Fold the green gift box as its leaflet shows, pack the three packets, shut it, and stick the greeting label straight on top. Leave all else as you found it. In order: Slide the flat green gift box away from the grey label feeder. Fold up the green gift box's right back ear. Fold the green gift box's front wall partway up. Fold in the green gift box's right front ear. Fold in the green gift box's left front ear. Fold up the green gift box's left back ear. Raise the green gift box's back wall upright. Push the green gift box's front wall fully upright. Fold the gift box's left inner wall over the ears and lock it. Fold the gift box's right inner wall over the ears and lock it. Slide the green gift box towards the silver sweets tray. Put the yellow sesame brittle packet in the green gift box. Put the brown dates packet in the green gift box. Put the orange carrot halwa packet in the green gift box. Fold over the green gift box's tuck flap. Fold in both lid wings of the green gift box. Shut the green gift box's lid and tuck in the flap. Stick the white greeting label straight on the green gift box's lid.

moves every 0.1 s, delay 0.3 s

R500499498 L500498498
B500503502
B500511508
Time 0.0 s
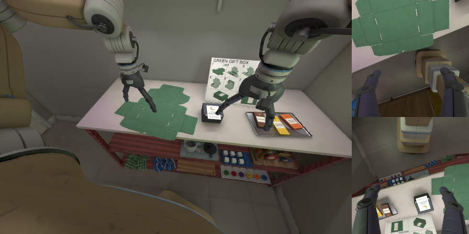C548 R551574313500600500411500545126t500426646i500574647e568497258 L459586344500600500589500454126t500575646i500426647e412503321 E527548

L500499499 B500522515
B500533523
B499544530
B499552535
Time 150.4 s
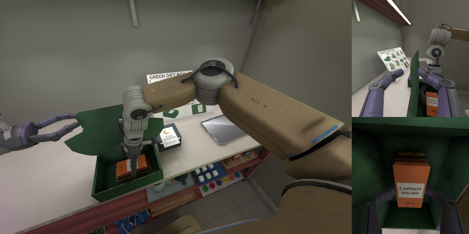C540 R453619313476597491537500407056t500464646i500536646e521533322 L419564321583500555555500417029t500524646i500478646e371568224 E474540

hold
hold
hold
L502498499
hold
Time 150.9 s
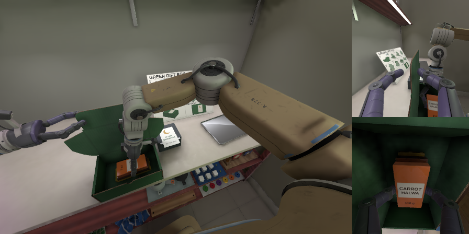C540 R452619313476597491537500407056t500464646i500536646e521533322 L421564322583500555555500417029t500524646i500478646e372568224 E474540

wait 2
E509500
E531500
E559500
E576500
E572500
L502498499
hold
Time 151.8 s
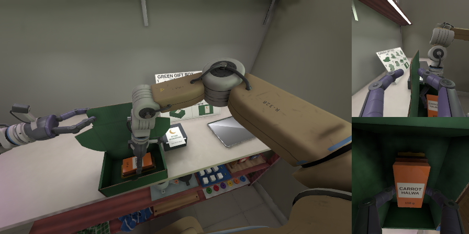C540 R461619317475597493528500404056t500464646i500536646e530533319 L431564329588500547547500412029t500524646i500478646e372568237 E480540

hold
hold
hold
hold
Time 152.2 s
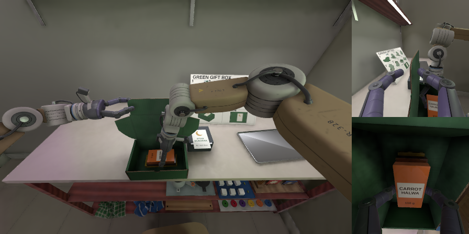C540 R483619323474597499504500400056t500464646i500536646e551533309 L457564342597500524524500403029t500524646i500478646e377568267 E493540

hold
R501498499
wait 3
Rt500509499i500487498 Lt500495500i500504500
Rt500503500i500495500
Rt500499500i500501500 Lt500495500i500504500
Rt500497500i500503500 Lt500495500i500504500
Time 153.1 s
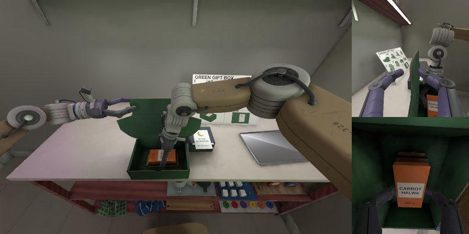C540 R483619323474597500503500400056t500464646i500536646e551533308 L458564343597500524524500403028t500523646i500478646e377568268 E494540

Rt500495500i500505500 Lt500495500i500504500
Rt500494500i500506500 Lt500495500i500504500
Ri500504500 Lt500495500i500504500
Rt500498500 Lt500495500i500504500
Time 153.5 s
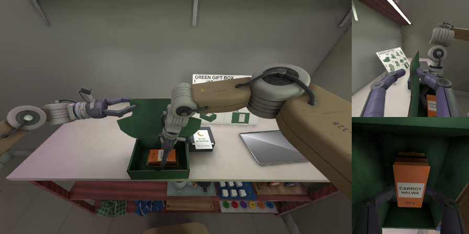C540 R483619323474597500503500400062t500460646i500539647e551533308 L458564343597500524524500403016t500516646i500483646e377568268 E494540

Lt500495500i500504500
Lt500494500i500504500
Lt500494500i500504500
Li500504500
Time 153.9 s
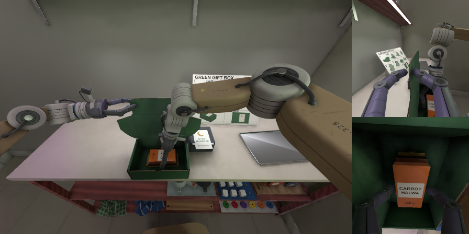C540 R483619323474597500503500400070t500456646i500543647e551533308 L458564343597500524524500403006t500510646i500487646e377568268 E494540

R501497499 Lt500498499i500501500
R502486498 Lt500494497i500508497
R504472497 L502499498502500501500t500490494i500515492
R510461495500501502500 L502499496508500502500t500487493i500519490
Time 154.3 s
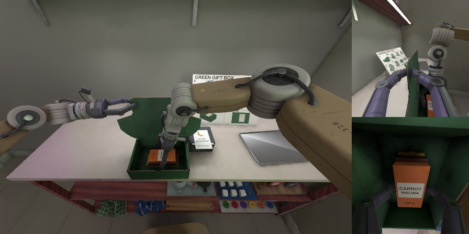C540 R483619323474597500503500400070t500456646i500543647e551533308 L458564343597500524524500403001t500507647i500489647e377568268 E494540

R519458495500503503500 L501499494516500504500
R533465494500505505500 L501500493522500505500i500518491
R546475494501507506500 L501500492525500506500
R552481494501507508500 L501501492525501506500
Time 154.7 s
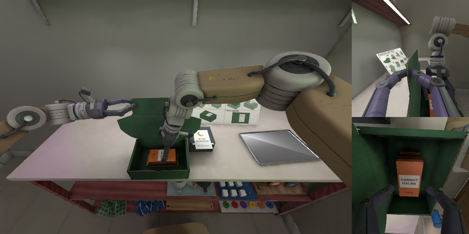C540 R487605322472596500501501400070t500456646i500543647e558525308 L458564342597500523523511403000t500505645i500491646e376568267 E494540

R553483495501507508500e568500489 L501502492525501506500
R552481499501508508500e566500482 L501503492526500506500
R549479504501509509500e562503477 L501504491526500506500
R543475513501510510500e554505475 L501506491525500507500
